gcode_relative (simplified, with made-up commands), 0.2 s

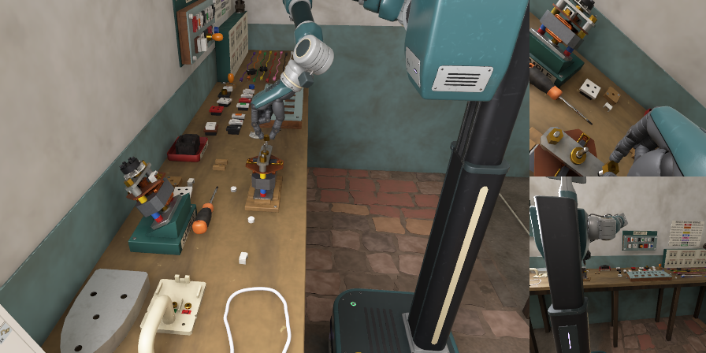R 431 9 955, 1 -1 -100, 100 4 1, 3, tips 15 34 124, 16 59 125, 7 45 63, -10 43 56, -22 41 51. Base. Camera 347 924 1375, 8 -86 -51, -100 -10 0

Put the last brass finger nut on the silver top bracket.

G91 G1 X0.2 Y-0.5 Z-4.5 A0.0 B0.0 C0.0 S0.0
